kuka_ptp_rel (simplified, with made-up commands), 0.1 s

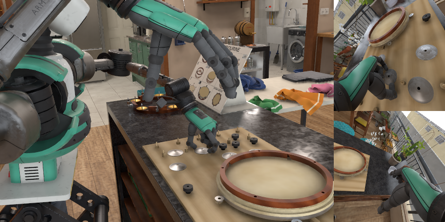R joints 99 104 -42 129 96 -102 41, 301 -394 328, 5 -2 -100, 96 -29 5, 96, tips 15 -12 123, 21 106 124, 4 106 125, -13 107 122, -28 104 102. L joints 89 53 -96 116 71 -45 17, 452 63 7, -1 -1 -100, -62 79 -1, 26, tips 17 -18 107, 17 -75 108, 6 -44 66, -10 -41 58, -22 -41 53. Torso joints 279. Base. Camera 193 -840 444, 16 94 -30, 98 -19 -6

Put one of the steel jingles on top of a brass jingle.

R: PTP_REL {A1 0.05, A2 0.06, A3 0.04, A4 0.06, A5 0.07, A6 -0.03, A7 0.01}
L: PTP_REL {A1 0.17, A2 0.13, A3 0.16, A4 0.21, A5 0.19, A6 -0.22, A7 0.00}
L: GRIP(11.5)
